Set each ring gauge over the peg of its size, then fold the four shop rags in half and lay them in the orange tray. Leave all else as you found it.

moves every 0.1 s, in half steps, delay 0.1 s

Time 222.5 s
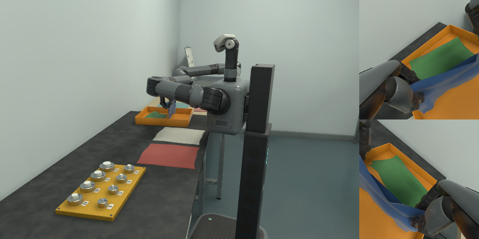C516 R488596721517598491402517506000t518533623i524547624m506549625r488545619e593535713 L482595675517598503597484481000t518455620i525440625m506441623r487444621e471547580

hold
hold
hold
hold
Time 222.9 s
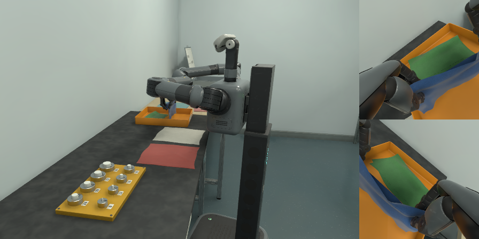C516 R488596721517598492402517506000t518533623i524547624m506549625r488545619e592535713 L483596675518598503597483481000t518455620i525440625m506441623r487444621e471547580

hold
hold
R498506499 L493506498
R494512500 L491512498
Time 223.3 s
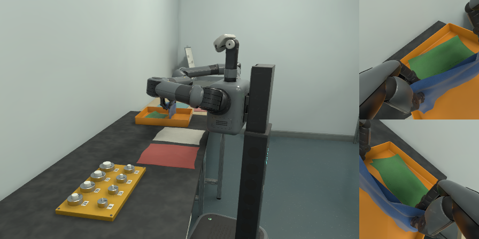C516 R488597721517598492402517506000t518533623i524547624m506549625r488545619e592535713 L482596675518598503597483481000t518455620i525440625m506441623r487444621e471547580

R487518499e484496502 L485518498
R484522500e478498504 L481522497
R479518500e479506506 L477520498
R477518500 L475518499
